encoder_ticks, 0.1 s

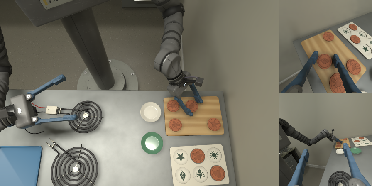R joints 4 24 8 118 -102 102 -80, 406 -135 228, 7 100 -7, 99 -8 -13, 124. L joints 18 29 -29 114 34 -108 -89, 582 294 34, 63 29 -73, 42 -91 0, 55. Camera 683 -4 826, -30 14 -94, 43 90 0
2095,2324,2143,3394,889,3204,1134,124,2251,2380,1722,3342,2430,814,1032,55

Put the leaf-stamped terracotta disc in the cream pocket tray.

2095,2324,2143,3394,889,3204,1134,124,2251,2381,1721,3341,2429,816,1032,49
